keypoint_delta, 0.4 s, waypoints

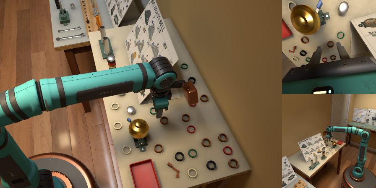R 63 851 536, 0 100 0, -18 0 98, 50. Camera 959, 0 81 58, 100 0 0

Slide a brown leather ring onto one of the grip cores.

R537558506502499499502500499
